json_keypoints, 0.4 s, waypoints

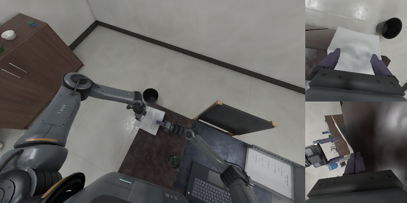R 366 7 788, 16 88 -44, -8 -44 -90, 6. L 392 157 815, 0 0 -100, 98 -18 0, 94. Base. Head 15 69. Camera 214 14 1656, 35 9 -93, 26 -97 0
{"right": {"points": [347.0, -99.3, 841.0, 367.4, 12.2, 799.5, 365.5, 0.9, 776.3]}, "left": {"points": [391.7, 157.6, 935.3, 448.1, 147.4, 815.6, 336.3, 167.3, 815.1]}, "base": [0.0, 0.0, 0.000], "head": [0.260, 1.200]}

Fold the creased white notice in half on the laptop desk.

{"right": {"points": [348.5, -89.3, 840.6, 368.8, 20.7, 795.9, 367.3, 11.9, 778.0]}, "left": {"points": [391.5, 156.8, 918.7, 447.7, 146.6, 798.9, 335.8, 166.4, 798.5]}, "base": [0.3, -0.3, 0.000], "head": [0.262, 1.200]}
